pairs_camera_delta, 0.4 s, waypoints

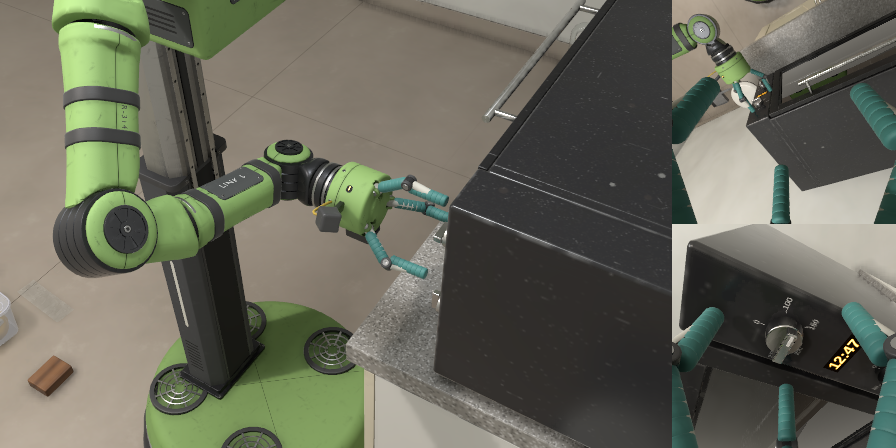R 130 11 987, 85 36 -40, -43 90 -11, 95. L 98 -383 895, 3 71 70, 54 -60 59, 102. Camera 1820, -3 -71 -70

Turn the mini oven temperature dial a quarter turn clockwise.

R: position x=-38 y=-17 z=+18 | L: position x=+0 y=+0 z=+0
